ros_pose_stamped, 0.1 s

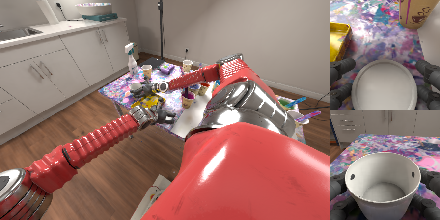R 604 -480 29, 92 17 -35, 18 -98 0, 73, tips 18 -46 147, 18 43 147, -18 39 147, -18 -42 147. L 317 -408 27, 0 -76 -65, -100 0 0, 77, tips 18 47 147, 18 -46 147, -18 -50 146, -18 50 146. Camera 103 -66 506, 36 -56 -74, -84 -54 0
right_pose: {position: {x: 0.6045, y: -0.4801, z: 0.0289}, orientation: {x: -0.817, y: -0.074, z: -0.569, w: 0.049}}
right_gripper: {position: 0.0731}
right_thumb: {thumb_x: 0.0183, thumb_y: -0.0465, thumb_z: 0.1470}
right_index: {index_x: 0.0184, index_y: 0.0426, index_z: 0.1469}
right_middle: {middle_x: -0.0184, middle_y: 0.0388, middle_z: 0.1466}
right_ring: {ring_x: -0.0184, ring_y: -0.0418, ring_z: 0.1467}
left_pose: {position: {x: 0.3175, y: -0.4075, z: 0.0267}, orientation: {x: 0.643, y: -0.643, z: 0.294, w: 0.294}}
left_gripper: {position: 0.0768}
left_thumb: {thumb_x: 0.0184, thumb_y: 0.0467, thumb_z: 0.1470}
left_index: {index_x: 0.0184, index_y: -0.0461, index_z: 0.1468}
left_middle: {middle_x: -0.0184, middle_y: -0.0495, middle_z: 0.1462}
left_ring: {ring_x: -0.0184, ring_y: 0.0497, ring_z: 0.1461}

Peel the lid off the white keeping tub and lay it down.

right_pose: {position: {x: 0.6046, y: -0.4803, z: 0.0287}, orientation: {x: -0.817, y: -0.074, z: -0.569, w: 0.050}}
right_gripper: {position: 0.0737}
right_thumb: {thumb_x: 0.0183, thumb_y: -0.0464, thumb_z: 0.1470}
right_index: {index_x: 0.0184, index_y: 0.0433, index_z: 0.1467}
right_middle: {middle_x: -0.0184, middle_y: 0.0395, middle_z: 0.1465}
right_ring: {ring_x: -0.0184, ring_y: -0.0419, ring_z: 0.1467}
left_pose: {position: {x: 0.3180, y: -0.4077, z: 0.0246}, orientation: {x: 0.644, y: -0.643, z: 0.295, w: 0.292}}
left_gripper: {position: 0.0971}
left_thumb: {thumb_x: 0.0184, thumb_y: 0.0577, thumb_z: 0.1470}
left_index: {index_x: 0.0184, index_y: -0.0581, index_z: 0.1468}
left_middle: {middle_x: -0.0184, middle_y: -0.0185, middle_z: 0.1452}
left_ring: {ring_x: -0.0184, ring_y: 0.0187, ring_z: 0.1451}
